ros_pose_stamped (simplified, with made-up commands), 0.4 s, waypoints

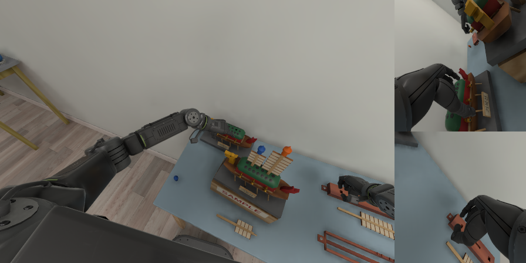R 441 -445 107, -7 -6 -100, 100 -1 -7, 10, tips 14 24 90, 14 55 91, 5 37 62, -8 34 56, -18 33 50. L 567 12 129, 27 -26 -93, -12 95 -30, 48, tips 13 2 104, 13 -81 105, 5 -36 62, -9 -34 55, -18 -33 50. Base. Head 15 52. Camera 126 17 714, 59 16 -79, 25 -97 0
right_pose: {position: {x: 0.4405, y: -0.4446, z: 0.1072}, orientation: {x: -0.708, y: -0.704, z: 0.045, w: 0.002}}
right_gripper: {position: 0.0098}
right_thumb: {thumb_x: 0.0145, thumb_y: 0.0235, thumb_z: 0.0904}
right_index: {index_x: 0.0145, index_y: 0.0550, index_z: 0.0914}
right_middle: {middle_x: 0.0053, middle_y: 0.0368, middle_z: 0.0624}
right_ring: {ring_x: -0.0081, ring_y: 0.0336, ring_z: 0.0560}
right_little: {little_x: -0.0180, little_y: 0.0328, little_z: 0.0504}
left_pose: {position: {x: 0.5669, y: 0.0116, z: 0.1287}, orientation: {x: -0.081, y: 0.979, z: -0.141, w: 0.127}}
left_gripper: {position: 0.0481}
left_thumb: {thumb_x: 0.0128, thumb_y: 0.0020, thumb_z: 0.1043}
left_index: {index_x: 0.0128, index_y: -0.0811, index_z: 0.1053}
left_middle: {middle_x: 0.0055, middle_y: -0.0363, middle_z: 0.0620}
left_ring: {ring_x: -0.0086, ring_y: -0.0341, ring_z: 0.0552}
left_little: {little_x: -0.0178, little_y: -0.0327, little_z: 0.0499}
base: {forward: 0.0000, left: 0.0000, turn_left: 0.000}
head: {pan: 0.254, tilt: 0.909}

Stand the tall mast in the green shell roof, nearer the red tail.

right_pose: {position: {x: 0.4047, y: -0.5565, z: 0.0462}, orientation: {x: -0.775, y: -0.621, z: 0.094, w: -0.073}}
right_gripper: {position: 0.0099}
right_thumb: {thumb_x: 0.0145, thumb_y: 0.0238, thumb_z: 0.0899}
right_index: {index_x: 0.0143, index_y: 0.0552, index_z: 0.0914}
right_middle: {middle_x: 0.0053, middle_y: 0.0369, middle_z: 0.0628}
right_ring: {ring_x: -0.0082, ring_y: 0.0331, ring_z: 0.0555}
right_little: {little_x: -0.0178, little_y: 0.0322, little_z: 0.0500}
left_pose: {position: {x: 0.6048, y: -0.0033, z: 0.2067}, orientation: {x: -0.255, y: 0.944, z: -0.204, w: -0.038}}
left_gripper: {position: 0.0486}
left_thumb: {thumb_x: 0.0128, thumb_y: 0.0021, thumb_z: 0.1043}
left_index: {index_x: 0.0123, index_y: -0.0805, index_z: 0.1053}
left_middle: {middle_x: 0.0055, middle_y: -0.0363, middle_z: 0.0621}
left_ring: {ring_x: -0.0087, ring_y: -0.0344, ring_z: 0.0553}
left_little: {little_x: -0.0174, little_y: -0.0324, little_z: 0.0497}
base: {forward: -0.0001, left: -0.0002, turn_left: 0.000}
